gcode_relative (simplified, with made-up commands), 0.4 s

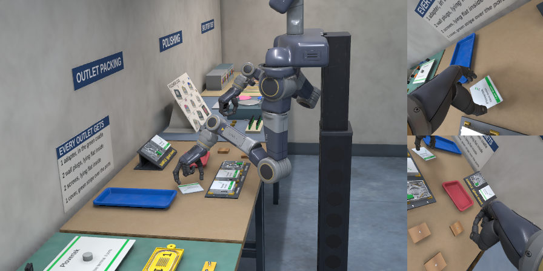R 346 -397 171, 1 0 -100, 87 49 0, 0, tips 17 39 106, 19 51 107, 6 43 69, -10 41 61, -21 40 55. L 429 84 45, -1 0 -100, -89 -46 0, 77, tips 15 -1 125, 24 -93 125, 7 -93 125, -10 -40 66, -21 -39 59. Base. Camera -10 1887 756, 20 -94 -28, -98 -19 -4

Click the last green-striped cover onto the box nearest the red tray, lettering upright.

T2 G91 G1 X-0.1 Y0.0 Z-24.5 A0.0 B0.0 C0.0 S76.9
